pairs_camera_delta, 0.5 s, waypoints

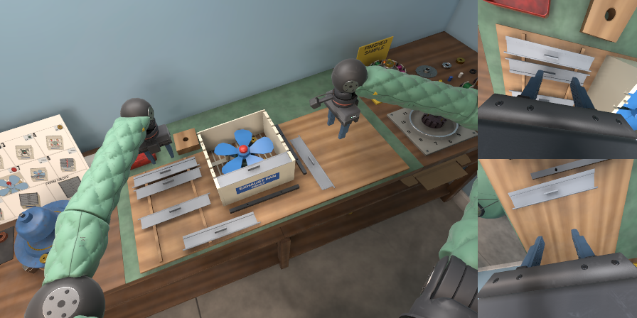R 314 -99 923, 12 57 81, -36 -74 57, 54. L -260 -7 972, 12 58 81, 94 -33 10, 54. Base. Camera 879, -11 -58 -81

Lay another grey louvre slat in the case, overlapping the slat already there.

R: position x=+0 y=+0 z=+0 | L: position x=-20 y=+16 z=+33 rotation rx=+0.2 ry=-0.3 rz=+0.2 | base forward=+0 left=+0 turn_left=+0.0
